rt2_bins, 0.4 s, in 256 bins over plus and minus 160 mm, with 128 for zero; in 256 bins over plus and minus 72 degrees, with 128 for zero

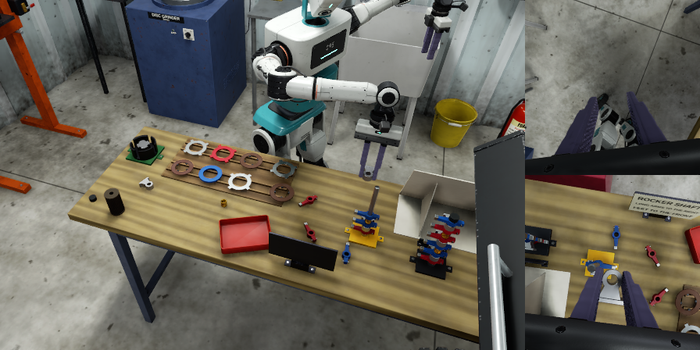R 575 -321 283, 11 -23 -97, -90 -44 0, 29. L 361 399 338, 0 0 -100, 79 -61 0, 45. Base. Camera 995 -1209 1186, -50 51 -70, 71 71 0

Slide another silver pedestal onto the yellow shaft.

0 152 133 121 128 128 129 255 128 128 128 128 128 128 165 128 128 128
